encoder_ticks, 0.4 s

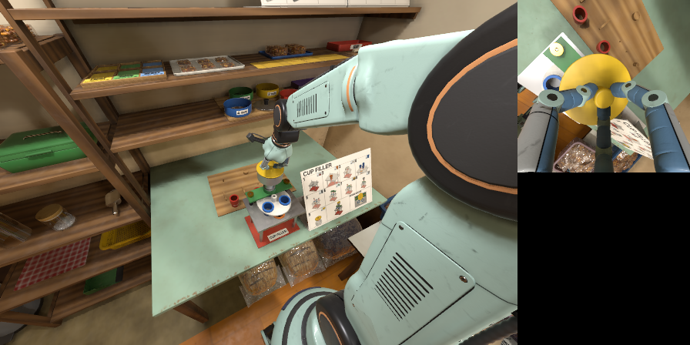R joints 9 -1 118 5 36 58, 460 -61 1158, 38 -2 -92, 31 -94 15, 17, tips 0 -17 147, 15 9 147, -14 8 146. Torso joints 320. Base. Head -24 44. Camera 43 176 1576, 65 -30 -70, -41 -91 0
2149,2041,3395,2102,2455,2707,17,0,-17,147,15,9,147,-14,8,146,320,0,0,2048,1771,2549

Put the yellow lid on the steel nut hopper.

2150,2044,3399,2103,2448,2706,2,1,-11,144,8,4,144,-9,5,144,320,0,0,2048,1773,2550
